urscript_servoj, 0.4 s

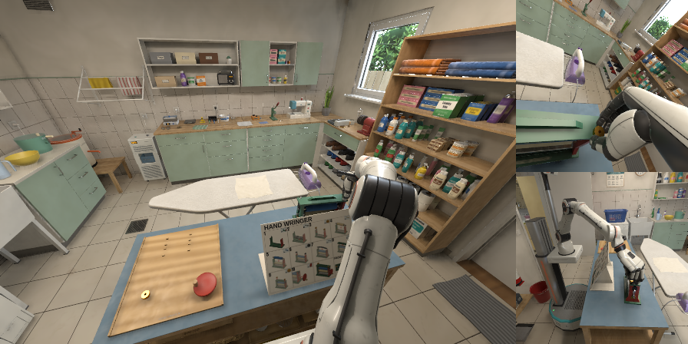R joints 43 35 76 -1 37 -23, 646 -491 206, -1 0 -100, 82 -57 0, 20, tips 26 45 176, 28 90 178, 5 84 178, -14 60 88, -31 58 79. Torso joints 587. Base. Camera 30 135 816, 83 -18 -53, -21 -98 0
servoj([0.7464, 0.6189, 1.3285, -0.0206, 0.6504, -0.4032])
rq_move(217)
set_thumb([0.026, 0.045, 0.176])
set_index([0.028, 0.090, 0.178])
set_middle([0.005, 0.084, 0.178])
set_ring([-0.014, 0.060, 0.088])
set_little([-0.031, 0.058, 0.079])
set_torso([0.587])
set_base([0.000, 0.000, 0.0000])

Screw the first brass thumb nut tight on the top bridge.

servoj([0.7459, 0.6185, 1.3285, -0.0209, 0.6517, -0.4022])
rq_move(209)
set_thumb([0.032, 0.042, 0.176])
set_index([0.026, 0.096, 0.178])
set_middle([-0.001, 0.083, 0.178])
set_ring([-0.014, 0.060, 0.089])
